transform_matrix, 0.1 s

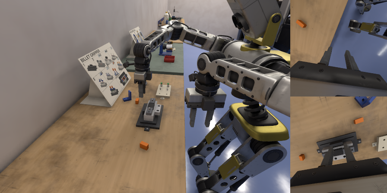R 493 -47 120, 0 0 -100, -21 -98 0, 32. L 289 229 152, 0 0 -100, -100 -1 0, 40. Base. Camera 466 697 507, 1 -88 -48, -100 -2 0
right matrix: 0.977 -0.212 0.002 0.493 -0.212 -0.977 0.001 -0.047 0.002 -0.002 -1.000 0.120; gripper: 0.032
left matrix: 0.013 -1.000 0.000 0.289 -1.000 -0.013 0.000 0.229 0.000 0.000 -1.000 0.152; gripper: 0.040
base: 0.000 0.000 0.000

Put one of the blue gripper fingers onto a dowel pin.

right matrix: 0.861 -0.508 0.002 0.522 -0.508 -0.861 0.000 -0.102 0.002 -0.001 -1.000 0.120
left matrix: 0.013 -1.000 0.002 0.289 -1.000 -0.013 0.000 0.229 0.000 -0.002 -1.000 0.152
